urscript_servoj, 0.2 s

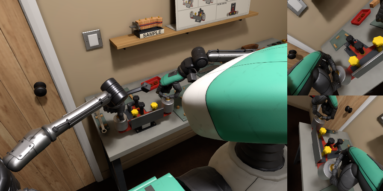R joints 119 57 -100 118 93 -55 16, 474 -89 131, 0 0 -100, 67 74 0, 0, tips 17 36 105, 18 58 107, 6 44 71, -10 40 62, -21 39 56. L joints 127 57 -106 126 73 -70 66, 479 133 131, -1 0 -100, -99 12 1, 0, tips 19 -35 105, 20 -55 107, 7 -43 70, -10 -40 62, -21 -39 56. Torso joints 219. Base. Camera -24 263 627, 71 -34 -62, -46 -88 -5
servoj([2.0835, 0.9867, -1.7478, 2.0666, 1.6307, -0.9622, 0.2814]) # right
rq_move(254) # right
set_thumb([0.017, 0.036, 0.105]) # right
set_index([0.018, 0.058, 0.107]) # right
set_middle([0.006, 0.044, 0.071]) # right
set_ring([-0.010, 0.040, 0.062]) # right
set_little([-0.021, 0.039, 0.056]) # right
servoj([2.2125, 0.9933, -1.8540, 2.1948, 1.2816, -1.2213, 1.1512]) # left
rq_move(255) # left
set_thumb([0.019, -0.035, 0.105]) # left
set_index([0.020, -0.055, 0.107]) # left
set_middle([0.007, -0.043, 0.070]) # left
set_ring([-0.010, -0.040, 0.062]) # left
set_little([-0.021, -0.039, 0.056]) # left
set_torso([0.219])
set_base([0.000, 0.000, 0.0000])

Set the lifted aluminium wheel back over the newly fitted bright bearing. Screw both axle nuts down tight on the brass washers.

servoj([2.1472, 0.9365, -1.7886, 2.1681, 1.3407, -1.1048, 0.9176]) # right
rq_move(255) # right
set_thumb([0.018, 0.045, 0.101]) # right
set_index([0.020, 0.048, 0.102]) # right
set_middle([0.006, 0.044, 0.068]) # right
set_ring([-0.010, 0.040, 0.060]) # right
set_little([-0.020, 0.040, 0.054]) # right
servoj([2.1515, 1.0890, -1.8107, 2.1353, 1.4705, -1.0245, 0.5947]) # left
set_thumb([0.018, -0.044, 0.101]) # left
set_index([0.021, -0.045, 0.102]) # left
set_middle([0.007, -0.043, 0.067]) # left
set_ring([-0.010, -0.040, 0.059]) # left
set_little([-0.021, -0.039, 0.055]) # left
set_base([0.000, 0.000, 0.0003])
